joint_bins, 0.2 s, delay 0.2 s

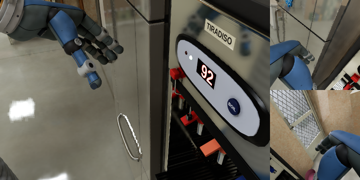R joints 114 36 20 107 -30 32 40, 762 -217 1194, 29 75 -60, 91 -41 -8, 154, tips 26 -17 196, 37 167 199, 7 168 200, -22 168 194. L joints 121 0 25 117 81 68 51, 636 286 1192, 67 12 -73, 31 -94 13, 154, tips 26 17 196, 37 -167 198, 7 -168 200, -22 -169 194. Torso joints 581. Camera 958 -139 1497, -40 70 -60, 88 47 -4

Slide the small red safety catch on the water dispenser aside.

128 128 128 128 128 128 128 255 128 128 128 128 128 128 128 128 128 128 128 128 123 130 135 101 145 128 94 255 128 128 128 128 128 128 128 128 128 128 128 128 128
